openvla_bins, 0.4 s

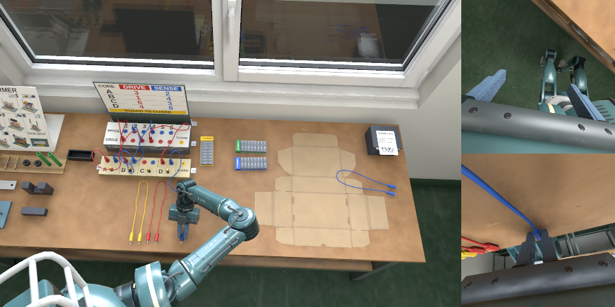R -186 318 1427, -12 92 37, 99 15 -6, 13. L -721 382 1008, -1 45 89, 94 -30 16, 110. Base. Camera 2196, 1 -45 -89

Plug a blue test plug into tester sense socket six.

127 78 95 182 133 123 0 128 128 128 128 128 128 255 128 128 128
